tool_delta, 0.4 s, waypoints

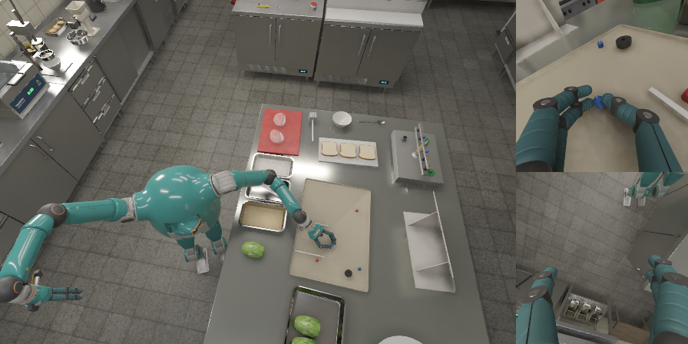R -761 1096 149, 0 100 0, 96 0 29, 126, tips 0 -75 146, 12 74 147, -12 74 147. L 350 1515 479, 71 50 -50, -68 31 -66, 12, tips 0 8 144, 12 -22 146, -12 -20 150. Base. Camera 1540, -2 85 53, 100 3 0

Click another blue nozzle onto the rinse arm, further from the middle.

R500500500 L501500500500500500521t500515501i500493500m500495498 B500500500
